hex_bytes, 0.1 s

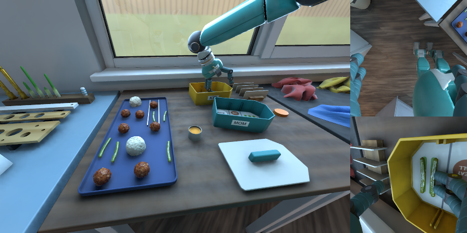R 227 213 539, 61 78 9, -77 62 -13, 74, tips 0 -46 146, 12 45 146, -12 45 147. L -303 -157 -126, 0 100 0, 70 0 72, 126, tips 0 75 145, 12 -74 147, -12 -74 147. Base. Head -46 36. Camera 267, 0 58 81, 100 0 0

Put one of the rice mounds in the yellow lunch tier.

8027F88078008008006B4800800800800800800800800800800800800800800800000800800800800800800800800800800800800800800
